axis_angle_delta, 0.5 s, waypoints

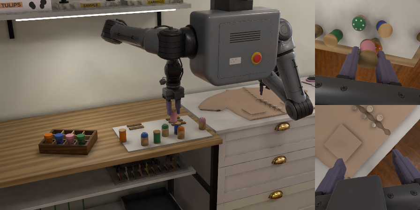R 307 -470 149, 37 -31 -88, -64 -77 0, 94. L 287 123 146, 0 0 -100, 1 -100 0, 35. Camera -1267 833 812, 87 -35 -35, -38 -92 -2

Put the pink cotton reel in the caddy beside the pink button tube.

right position: 0.0 0.0 0.0; rotation: -0.25 0.42 -0.87 0.1
left position: 5.1 18.3 0.7; rotation: 0.93 -0.37 -0.05 0.2; gripper: 3.2
